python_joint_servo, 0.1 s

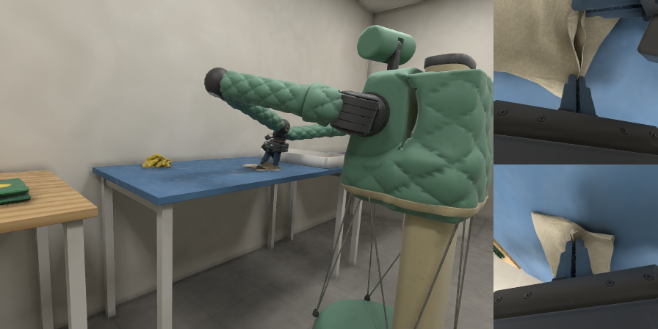R joints 86 46 -96 108 104 -48 -114, 750 -57 824, 4 62 -78, -21 -76 -61, 3. L joints 105 22 -112 115 -93 70 -93, 651 -58 831, 14 -1 -99, -10 -99 -1, 2. Torso joints 545. Base. Camera -354 1129 1040, 72 -68 -14, -69 -73 4
right.servo_j([1.501, 0.803, -1.672, 1.884, 1.812, -0.844, -1.982])
right.gripper.move(0.003)
left.servo_j([1.827, 0.388, -1.949, 2.014, -1.630, 1.218, -1.627])
left.gripper.move(0.002)
torso.move(0.545)
base.move(0.000, 0.000, 0.000)

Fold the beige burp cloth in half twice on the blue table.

right.gripper.move(0.006)
left.servo_j([1.825, 0.386, -1.949, 2.011, -1.630, 1.217, -1.638])
left.gripper.move(0.009)
